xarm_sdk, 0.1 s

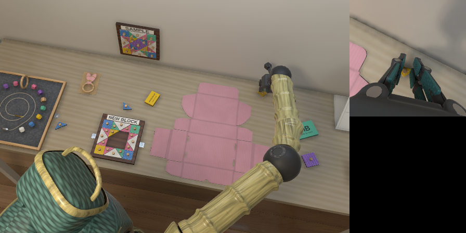R 1053 -248 849, 33 19 -93, 50 -86 0, 21. Base. Camera 22 -312 2251, 42 22 -88, 51 -86 3
arm.set_servo_cartesian([1052.6, -247.6, 849.4, -179.9, -22.3, 30.1])
arm.set_gripper_position(163)
base.move(0.0, 0.0, 0.0)

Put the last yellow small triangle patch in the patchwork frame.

arm.set_servo_cartesian([1053.0, -247.1, 837.8, -179.9, -22.2, 30.1])
